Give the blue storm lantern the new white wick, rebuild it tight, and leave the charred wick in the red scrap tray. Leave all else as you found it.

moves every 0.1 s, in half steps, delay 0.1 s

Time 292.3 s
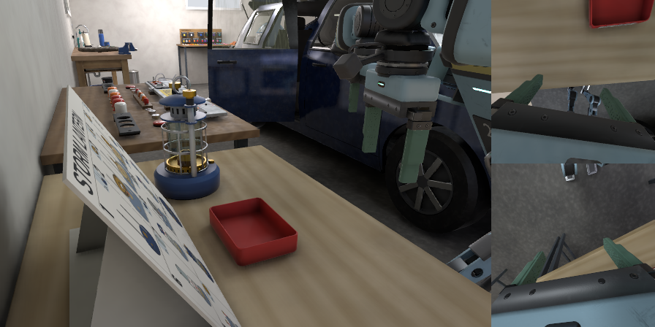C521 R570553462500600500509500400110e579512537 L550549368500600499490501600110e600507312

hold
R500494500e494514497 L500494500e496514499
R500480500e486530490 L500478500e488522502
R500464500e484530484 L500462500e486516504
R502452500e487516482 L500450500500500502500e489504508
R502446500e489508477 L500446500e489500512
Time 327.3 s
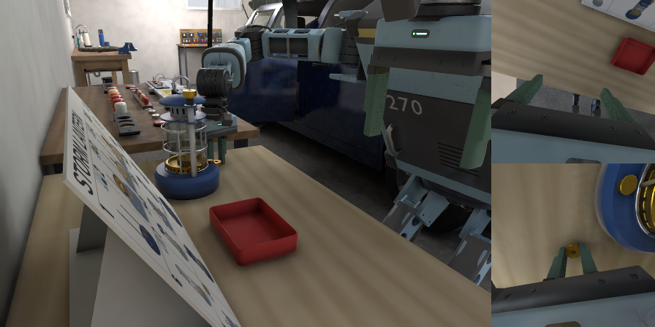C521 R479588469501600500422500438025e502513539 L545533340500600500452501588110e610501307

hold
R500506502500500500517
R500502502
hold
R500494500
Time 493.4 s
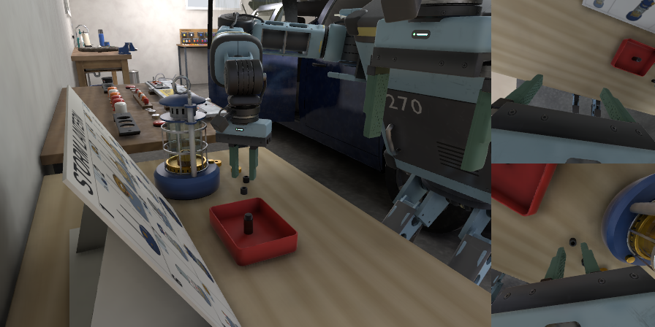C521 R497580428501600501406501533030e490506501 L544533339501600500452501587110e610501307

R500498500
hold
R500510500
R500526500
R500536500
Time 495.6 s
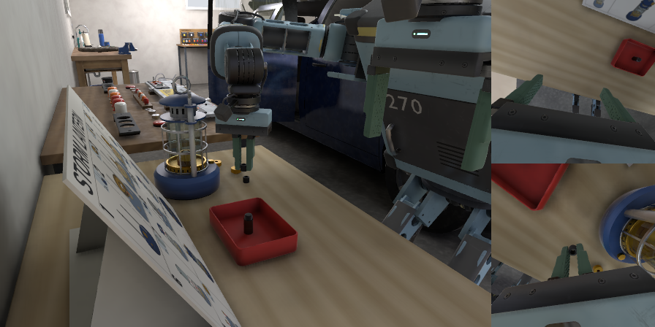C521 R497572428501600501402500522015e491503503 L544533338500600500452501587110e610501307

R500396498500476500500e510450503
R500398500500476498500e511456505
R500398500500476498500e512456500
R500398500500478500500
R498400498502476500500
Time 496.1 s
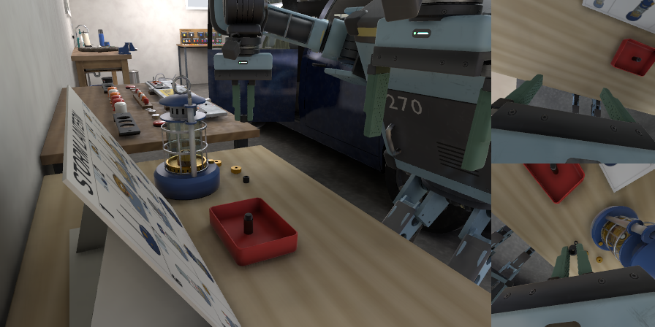C521 R497544428501600500400501500015e493490504 L544533338500600500451501587110e610501307

R481402497502474500500
R461414495500472500500
R434440491500472500500
R413468488500472500500e500494472
R405490487500474502500
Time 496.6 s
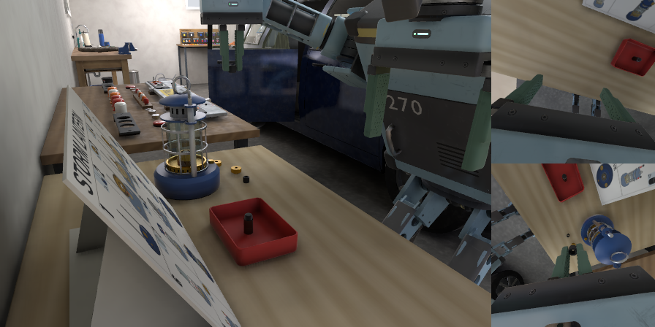C521 R489520427501600500403501475015e496483501 L544533339500600500451501587110e610501307

R412500488500478502500
R436516493500484502500
R465522495500488502500
R486518498
hold
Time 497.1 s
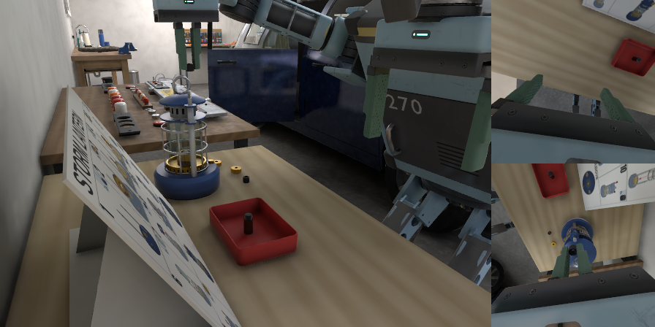C521 R471521424501600501409501458015e495485494 L544533338501600500452501587110e610501307

hold
hold
R500512502
R500524502
R500532502
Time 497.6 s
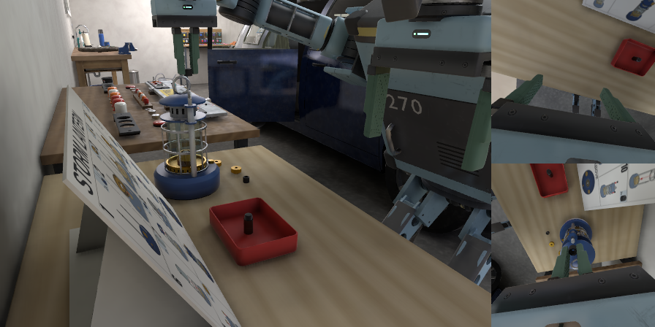C521 R470524424501600501409501458015e494486494 L544533338500600500452501587110e610501307

R500536500
R500538500
R498536500
R500524500
hold
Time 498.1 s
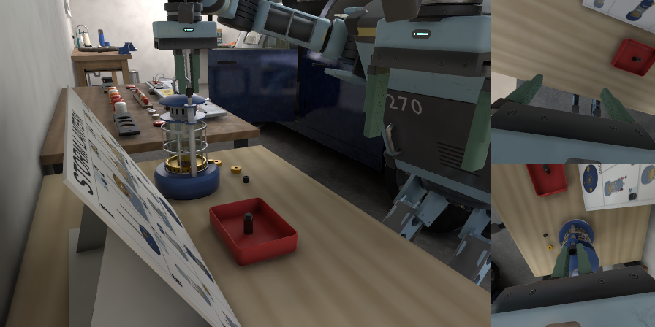C521 R470533424501600501409501458015e493490496 L544533338500600500452501587110e610501307

hold
hold
R498502500
R498504500
R500504500
R502502498
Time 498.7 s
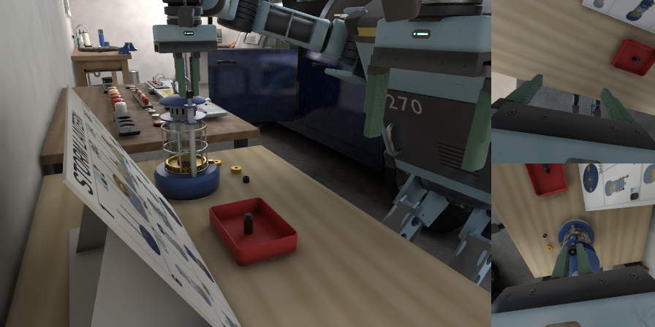C521 R470534424501600501409501458015e493491496 L544533338500600500451501587110e610501307

R502502500
R502502502
hold
hold
R498500500
hold
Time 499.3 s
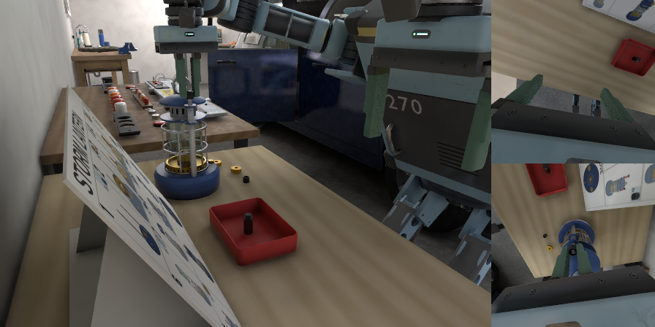C521 R470534424501600501409501458015e493491496 L544533338501600500452501587110e610501307

R500502498
R500506500
R500514500
R500522500
R500516500
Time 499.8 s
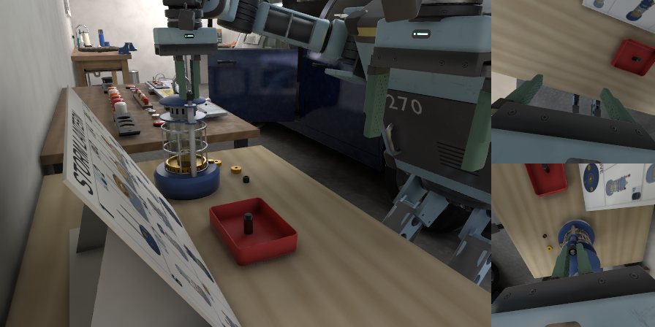C521 R470535424501600501409501458015e493492496 L544533338500600500452501587110e610501307

R500506500
hold
hold
R500500500500500500515
hold
hold
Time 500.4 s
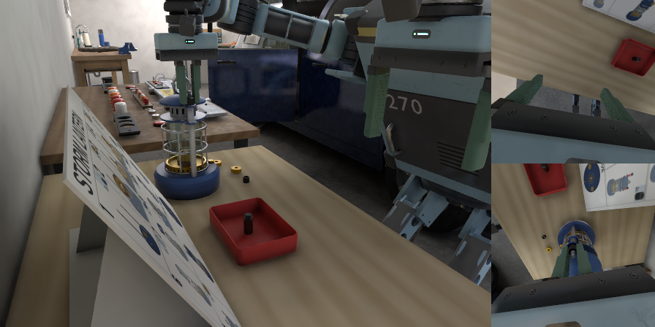C521 R470537424500600501409501458016e492493496 L544533338500600500452501587110e610501307

R500496500
R500488500
R500478500
R500464500
R504454501e508474497
